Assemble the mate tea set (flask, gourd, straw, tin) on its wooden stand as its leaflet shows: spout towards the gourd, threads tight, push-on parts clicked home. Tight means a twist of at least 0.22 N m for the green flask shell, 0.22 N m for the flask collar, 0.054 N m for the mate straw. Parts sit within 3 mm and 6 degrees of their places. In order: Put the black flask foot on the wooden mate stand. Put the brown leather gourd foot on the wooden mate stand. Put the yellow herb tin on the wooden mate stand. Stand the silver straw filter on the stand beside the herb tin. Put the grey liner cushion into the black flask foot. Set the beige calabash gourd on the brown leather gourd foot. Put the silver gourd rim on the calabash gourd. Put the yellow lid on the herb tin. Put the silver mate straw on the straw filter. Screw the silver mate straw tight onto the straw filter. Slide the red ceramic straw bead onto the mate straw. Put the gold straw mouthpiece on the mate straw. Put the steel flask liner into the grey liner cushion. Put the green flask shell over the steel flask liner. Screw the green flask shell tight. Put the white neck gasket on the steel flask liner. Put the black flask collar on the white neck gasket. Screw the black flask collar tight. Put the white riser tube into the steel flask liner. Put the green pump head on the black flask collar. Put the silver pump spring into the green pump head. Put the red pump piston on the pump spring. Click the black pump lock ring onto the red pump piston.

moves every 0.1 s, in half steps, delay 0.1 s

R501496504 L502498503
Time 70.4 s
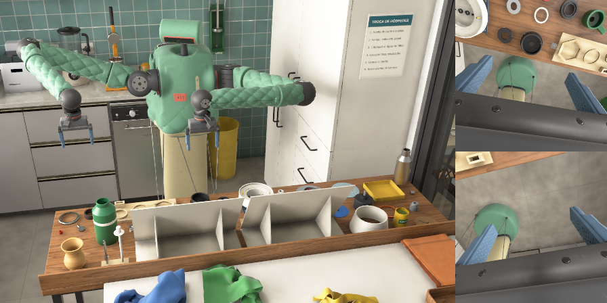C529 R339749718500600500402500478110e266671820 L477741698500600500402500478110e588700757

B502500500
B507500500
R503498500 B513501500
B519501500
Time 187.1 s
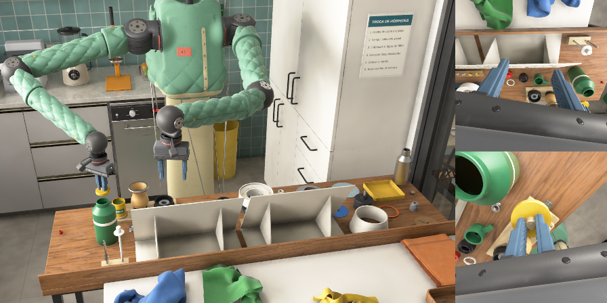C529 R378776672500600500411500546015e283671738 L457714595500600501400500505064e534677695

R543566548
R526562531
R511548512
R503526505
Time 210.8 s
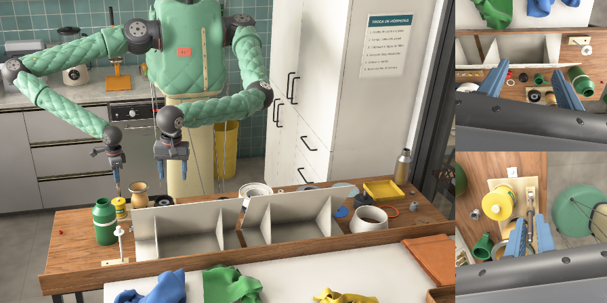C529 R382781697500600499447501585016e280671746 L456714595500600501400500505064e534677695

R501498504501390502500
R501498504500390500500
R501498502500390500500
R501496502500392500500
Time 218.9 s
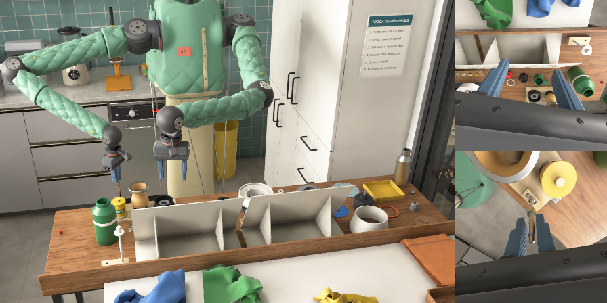C529 R382782697500600500486500401016e280670744 L456714595500600501400500505064e534677695

R502498503500392500500e507498485
R501496502500392500500
R501496502498392501500
R501498504500390500500
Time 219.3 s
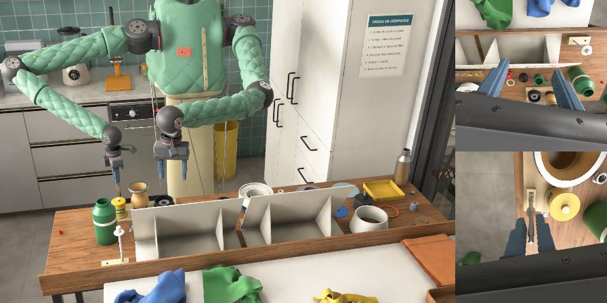C529 R382782697500600500562500422016e280668744 L456714595500600501400500505064e534677695

R502498503500392500500
R501496502500390500500
R502496503500390500500e507496485
R502496503500392500500
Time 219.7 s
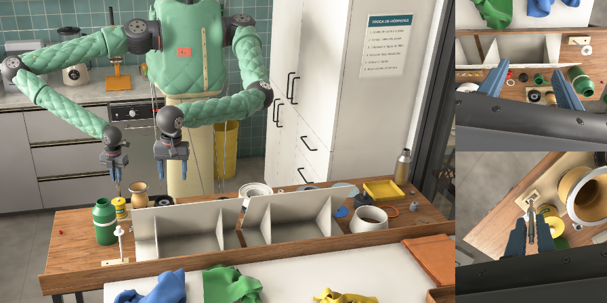C529 R382782697500600500600500491016e280667743 L456714595500600501400500505064e534677695

R503498500498392501500
R502498503500392500500
R502496503500416500500
R500496503500458500500
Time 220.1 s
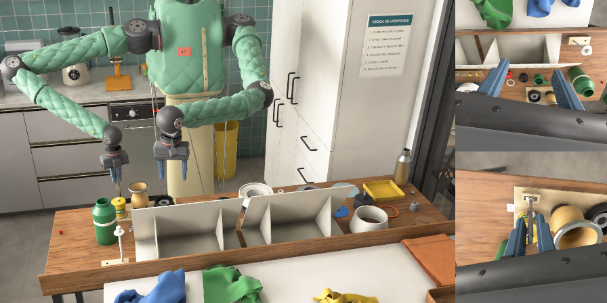C529 R382782697500600500579500561016e281667742 L456714595500600501400500505064e534677695

hold
R502498503
R502498503500500500484
hold
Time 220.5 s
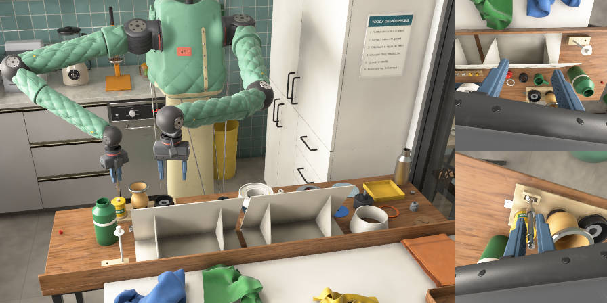C529 R382782697500600500576500565016e281667742 L456714595500600501400500505064e534677695

hold
hold
hold
hold
R502496503500526500500
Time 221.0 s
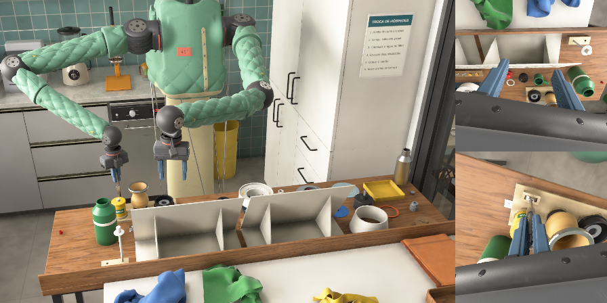C529 R382782697500600500576500565007e280667742 L456714595500600501400500505064e534677695

R502496503500570500500
R502498503498598501500e504506492
R502498503498608501500
R501496502500612500500
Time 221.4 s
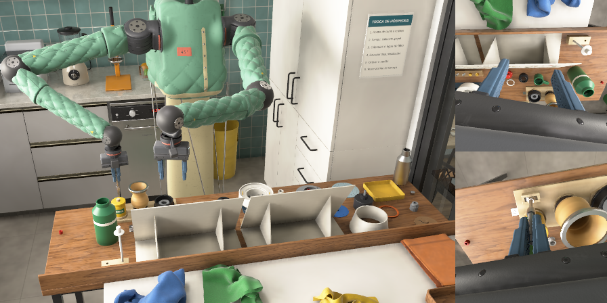C529 R382782697500600500600500507007e280667743 L456714595500600501400500505064e534677695

R501498502500612500500
R501498502500612500500
R502498503500612500500e504504492
R502496503500610500500
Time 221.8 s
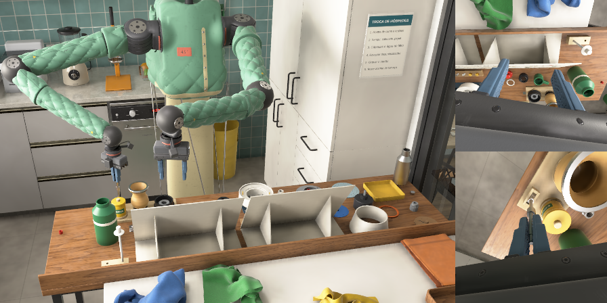C529 R382782697500600500573500431007e280668743 L456714595500600501400500505064e534677695

R502496503500614500500
R502498503500614500500
R502498503500610500500
R501496502500614500500
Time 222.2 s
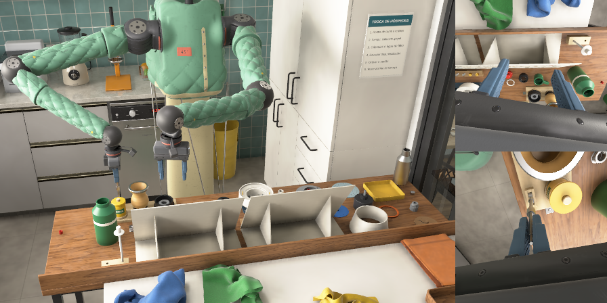C529 R382782697500600500497500400007e280669744 L456714595500600501400500505064e534677695

R500496503500610500500
R501498504500612500500e504504492
R502498503500610500500
R501496502500612500500
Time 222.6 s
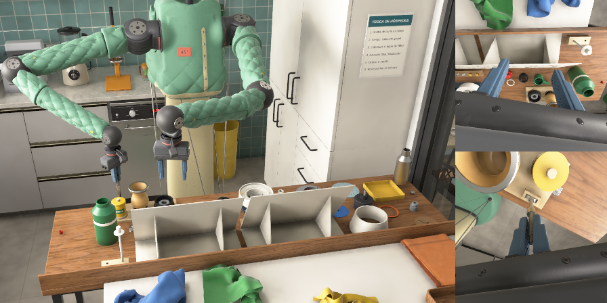C529 R382782697500600499425500434007e280670745 L456714595500600501400500505064e534678695

R502498503500612500500
R502498503500612500500
R502498503500612500500
R501496504500612500500
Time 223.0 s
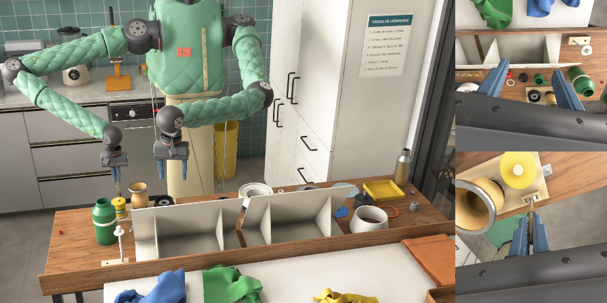C529 R382782697500600499401500511007e280671745 L456714595500600501400500505064e534678695

R501496504500612500500e504506495
R502498503502612499500
R502498503502612499500
R502498503500586500500
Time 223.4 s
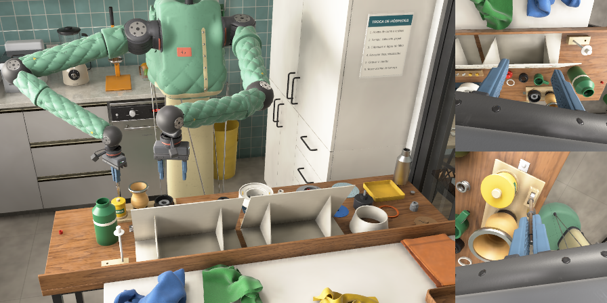C529 R382782697500600500441500580007e280672746 L456714595500600501400500505064e534678695

R502498503500544500500
hold
hold
R500498503498500501510
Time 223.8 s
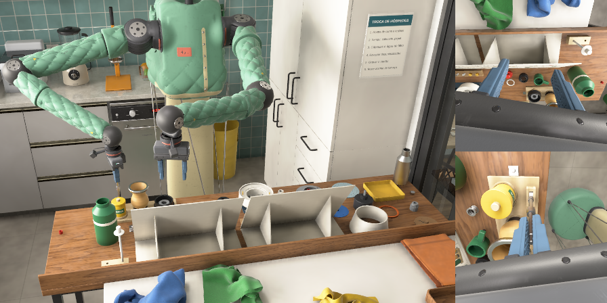C529 R382782697500600500457500590007e280672746 L456714595500600501400500505064e534678695

R500498503498500501509
hold
hold
hold
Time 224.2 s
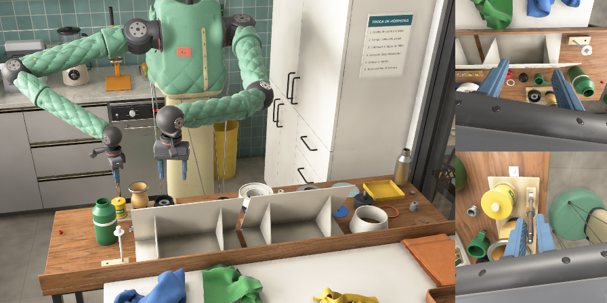C529 R382782697500600499457500590016e279672747 L456714595500600501400500505064e534678695

hold
R502466503
R502438503
R500428500
R495440496
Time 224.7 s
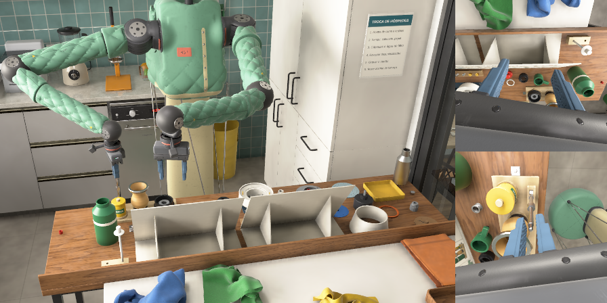C529 R382772697500600499457501590016e278668749 L456714595500600501400500505064e534678695

R475468481
R453502464502498499518
R437528451502496499500
R429542444500494500500
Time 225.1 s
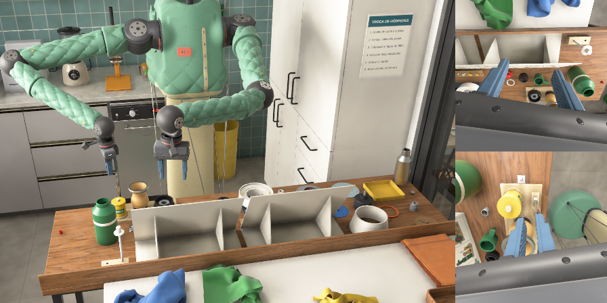C529 R373771690500600500456500590031e276664752 L457714595500600501400500505064e534678695

R426548442498494501500
R429550444498496501500e507508485
R429550444498496501500
R431550446500496500500
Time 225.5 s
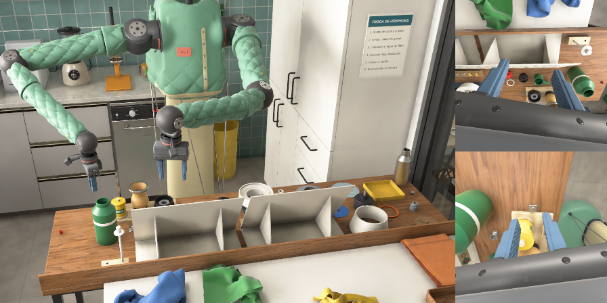C529 R357783677500600500452500588034e276664751 L456714595500600500400500505064e534677695

R429554447500494500500
R429554444
R432554445498496501500
R431556446498494501500
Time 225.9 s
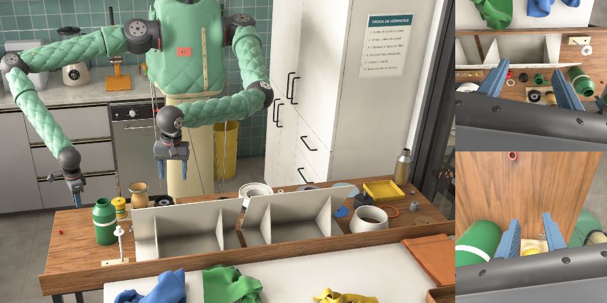C529 R342795665500600500449500586034e278668749 L456714595500600500400500505064e534677695

R436558450
R445556456498496501500
R458550468498496501500
R476538483
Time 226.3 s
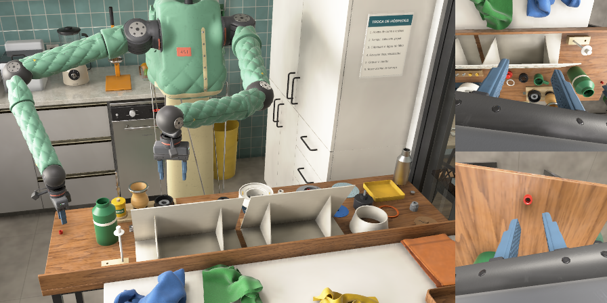C529 R330808655500600500446500584034e281675744 L456714595500600501400500505064e535677695

R491518494
hold
hold
hold
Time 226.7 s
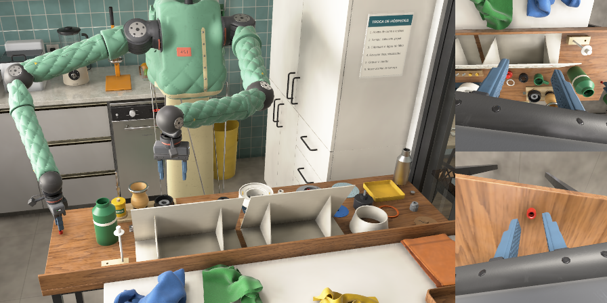C529 R328811654500600500446500584034e282676743 L456714595500600500400500505064e535678695

hold
R501498502
hold
hold
R501496502
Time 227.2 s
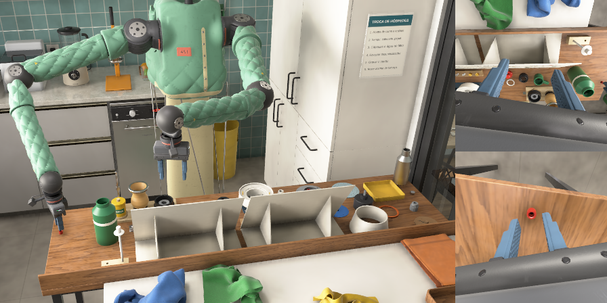C529 R328811653500600500446500584034e282677743 L456714595500600501400500505064e535677695

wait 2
R501518504500498500500e516520477
R501538504
R501538502
R501524502
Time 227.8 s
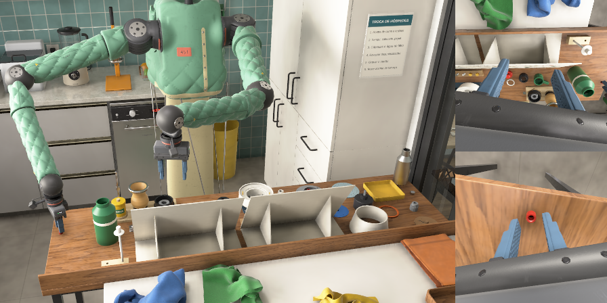C529 R328817654500600500446500584034e284679741 L457714595500600501400500505064e534678695

R501510502
hold
hold
R502494503500500500477
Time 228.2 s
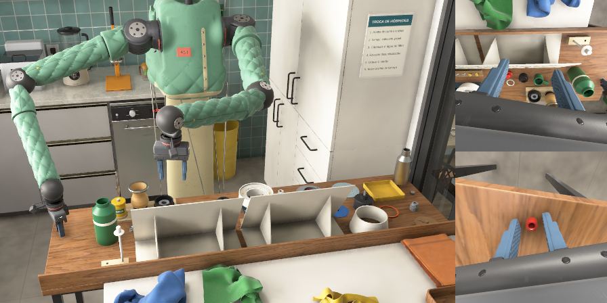C529 R328819654500600500446500584034e284680740 L456714595500600501400500505064e535678695

hold
hold
hold
hold
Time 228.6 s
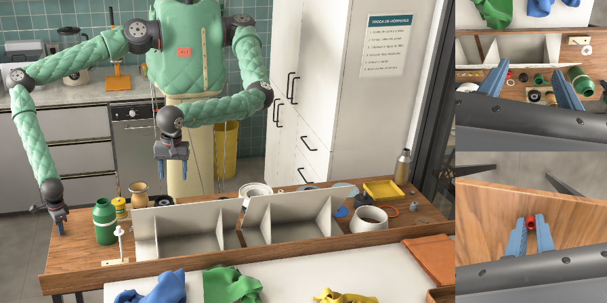C529 R328819654500600500446500584015e284680740 L456714595500600501400500505064e535678695

R500496503500500500495
hold
R502496503500500500504
hold
hold
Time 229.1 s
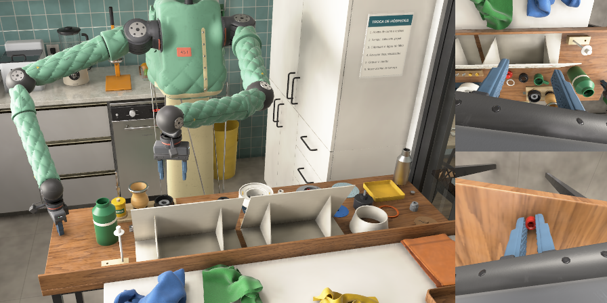C529 R328819654500600500446500584015e284680740 L456714595500600501400500505064e535678695

hold
hold
R502494503
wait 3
R510466510
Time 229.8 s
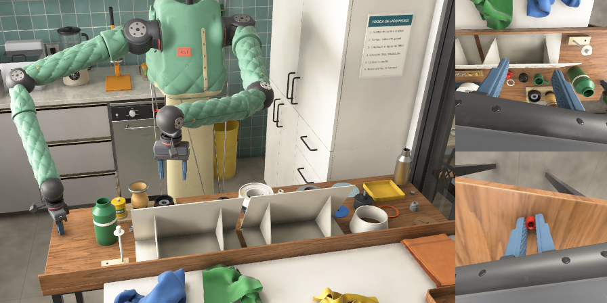C529 R329819654500600500446500584015e284680740 L456714595500600501400500505064e535678695

R522436521500498500500
R540420533500496500500
R558420548500494500500
R565422555500494500500
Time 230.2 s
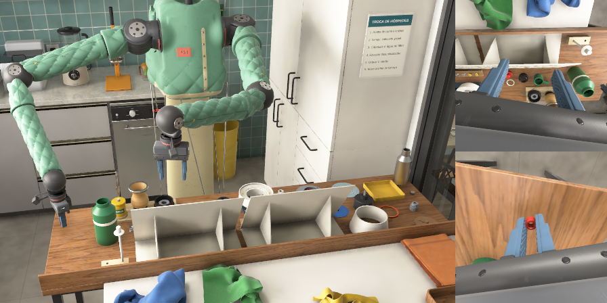C529 R335806658500600500444500583015e280673746 L456714595500600501400500505064e535678695

R569422557500494500500
R572424557503492500500
R572426557502492499500
R569428557502494499500
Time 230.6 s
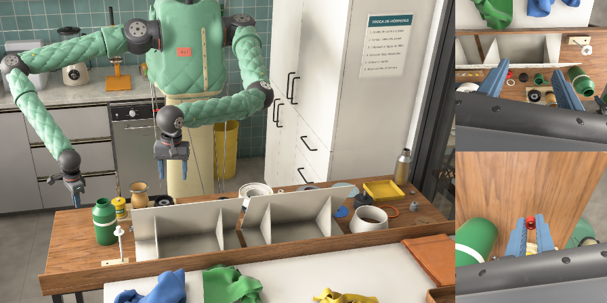C529 R349790670500600500439500580015e277666751 L457714595500600501400500505064e534678695

R570428558500494500500
R573428559500494500500
R571430560502494499500
R573430559502494499500
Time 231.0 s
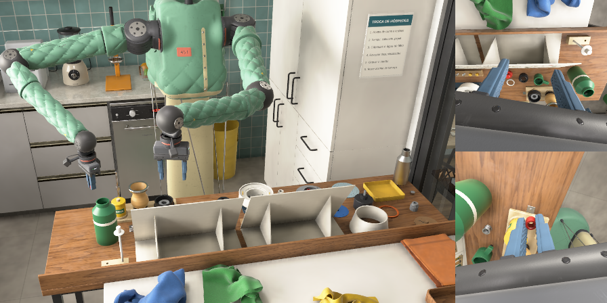C529 R364775682500600500436501577015e275662754 L456714595500600501400500505064e534678695

R573434559500494500500
R568444555500494500500
R559460549e512506475
R540486533502498499500e512510475
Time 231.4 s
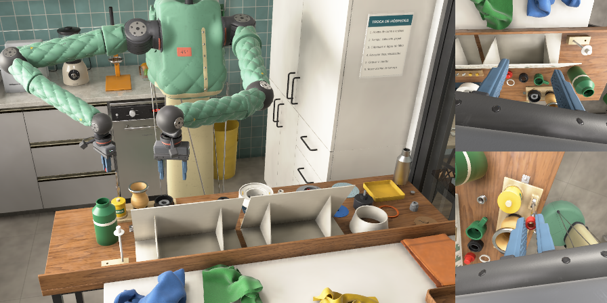C529 R378763694500600500433501574015e276662752 L457714595500600501400500505064e534678695

R524508520e511518480
R510514510
hold
R502498503
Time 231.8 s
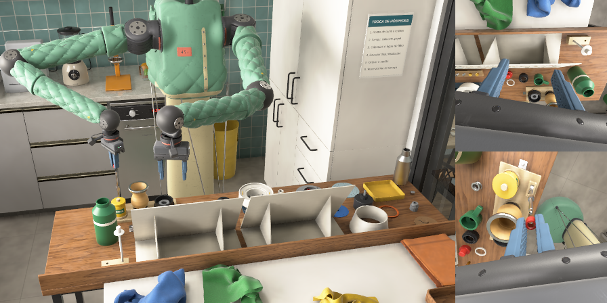C529 R382764697501600500432500574015e277664750 L456714595500600501400500505064e534677695

hold
hold
hold
R501510502
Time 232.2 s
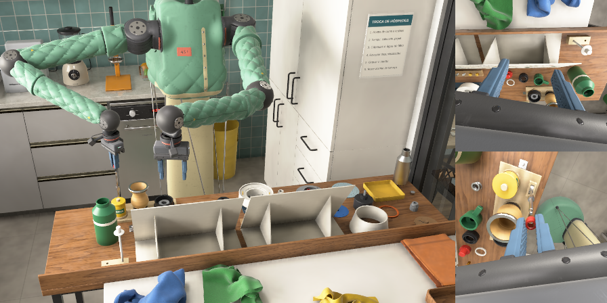C529 R382764697501600500432500574015e277664750 L457714595500600501400500505064e534677695

R500522503501498502500
R501522504
R501520502498500501500
R501524502
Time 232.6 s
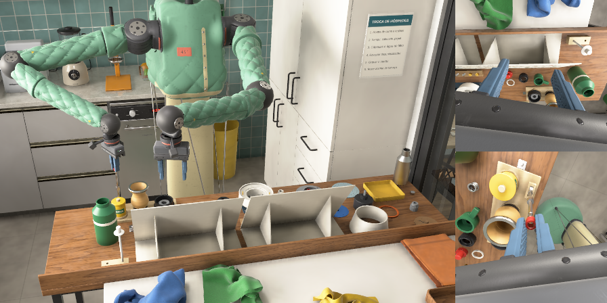C529 R382769697500600501432500573015e277666749 L456714595500600501400500505064e534677695

R502530503
R502540503
R501550502
R501552502
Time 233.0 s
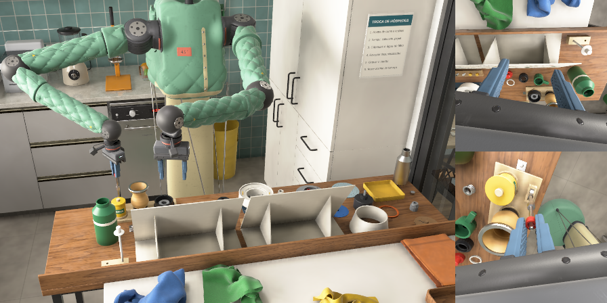C529 R382778697500600500432500573015e279670747 L457714595500600500400500505064e534677695

R500550503
R501538504
R502522503
R502508503
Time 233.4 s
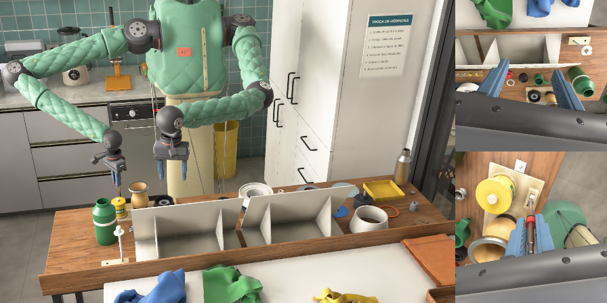C529 R382787697500600500432500573015e280674745 L456714595500600501400500505064e534677695

hold
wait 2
R501496502500500500510
hold
hold
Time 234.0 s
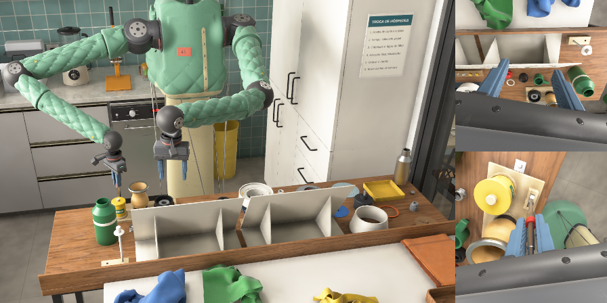C529 R382787697500600500432500573015e281674745 L456714595500600501400500505064e534677695

hold
hold
hold
R501466504
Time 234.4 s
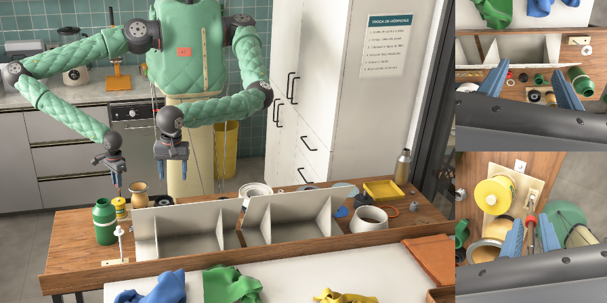C529 R382787697500600500432500573025e281674745 L456714595500600501400500505064e534677695

R502434503
R501414502
R505416504
R520434501
